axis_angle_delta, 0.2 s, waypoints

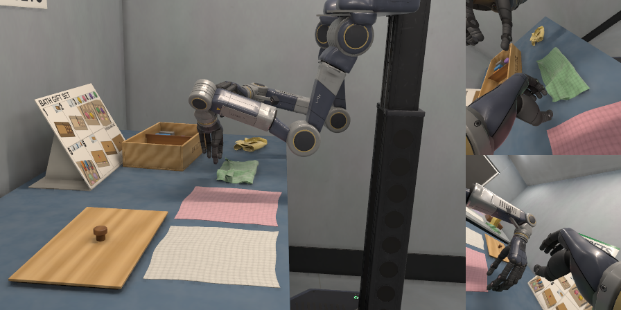R 443 39 225, 46 70 -54, 19 52 83, 36, tips 15 21 124, 21 72 125, 4 72 126, -13 73 122, -28 75 109. L 443 132 87, -6 -1 -100, -1 100 -1, 36, tips 15 -21 125, 21 -72 125, 4 -72 125, -13 -73 122, -27 -75 109. Base. Camera 262 1563 475, 9 -96 -26, -100 -10 2

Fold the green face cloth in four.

right position: -3.9 0.5 -3.7; rotation: -0.73 0.21 0.65 18.5; gripper: 3.5; thumb: 0.0 0.0 0.0; little: 0.1 0.0 0.0
left position: 0.0 0.0 0.0; gripper: 3.6; thumb: 0.0 0.0 0.0; index: 0.0 0.0 0.0; middle: 0.0 0.0 0.0; ring: 0.0 0.0 0.0; little: 0.0 0.0 0.0
base: 0.0 0.0 0.0
